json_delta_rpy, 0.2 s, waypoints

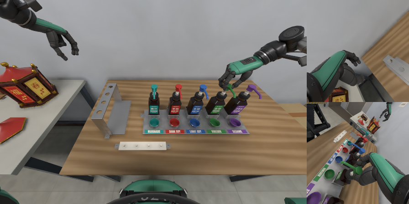R 493 -342 223, -2 5 -100, 4 100 5, 15, tips 15 32 124, 24 61 124, 5 63 124, -10 43 56, -22 42 51. L 583 366 333, 0 -1 -100, -98 21 0, 39, tips 15 -20 125, 24 -74 125, 6 -74 125, -10 -40 66, -21 -39 60. Base. Head 0 41. Camera 126 0 520, 68 0 -73, 0 -100 0

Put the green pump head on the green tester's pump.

{"right": {"position": {"x": 0.3, "y": -0.2, "z": -5.7}, "rotation": {"roll": -0.4, "pitch": -0.3, "yaw": 0.0}, "grip": 0.21, "thumb": {"thumb_x": 0.3, "thumb_y": -3.4, "thumb_z": 0.1}, "index": {"index_x": 0.2, "index_y": 3.0, "index_z": 0.0}, "middle": {"middle_x": 0.0, "middle_y": 3.0, "middle_z": 0.1}, "ring": {"ring_x": 0.1, "ring_y": -0.9, "ring_z": 0.5}, "little": {"little_x": 0.4, "little_y": 0.0, "little_z": 0.0}}, "left": {"position": {"x": 1.1, "y": 0.3, "z": -0.5}, "rotation": {"roll": 0.0, "pitch": 0.2, "yaw": -0.2}, "thumb": {"thumb_x": 0.1, "thumb_y": -0.6, "thumb_z": -0.5}, "index": {"index_x": 0.0, "index_y": -0.8, "index_z": 0.0}, "middle": {"middle_x": 0.0, "middle_y": 0.1, "middle_z": 0.0}, "ring": {"ring_x": 0.0, "ring_y": 0.0, "ring_z": 0.1}, "little": {"little_x": 0.5, "little_y": 0.1, "little_z": 0.1}}, "base": {"forward": -0.2, "left": 0.2, "turn_left": 0.0}}
